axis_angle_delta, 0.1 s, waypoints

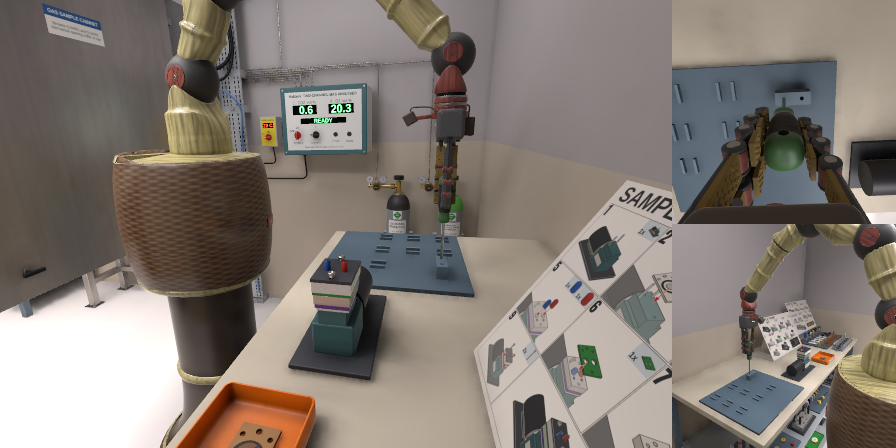R 637 -192 184, 1 -1 -100, -22 -98 0, 30. Camera 426 -908 336, -4 96 -28, 100 3 -3

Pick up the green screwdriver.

position: -0.1 0.0 2.0; rotation: -0.52 -0.33 -0.79 0.1; gripper: 0.0
